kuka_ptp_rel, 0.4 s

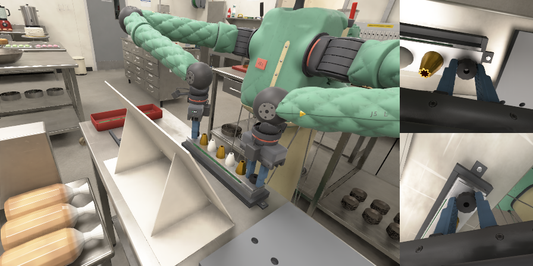R joints 98 26 -107 129 -93 75 -37, 515 30 907, 0 0 -100, -66 -75 0, 29. L joints 106 72 -118 139 83 -78 65, 501 320 906, 0 0 -100, 2 100 0, 28. Torso joints 641. Camera 888 602 1273, -50 -73 -47, -84 53 7

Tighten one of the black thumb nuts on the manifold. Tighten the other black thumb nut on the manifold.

R: PTP_REL {A1 -0.81, A2 0.10, A3 0.78, A4 -0.20, A5 -0.17, A6 0.87, A7 47.95}
R: GRIP(0.4)
L: PTP_REL {A1 1.30, A2 -0.51, A3 -1.52, A4 -0.02, A5 0.00, A6 0.16, A7 -47.59}
L: GRIP(0.0)
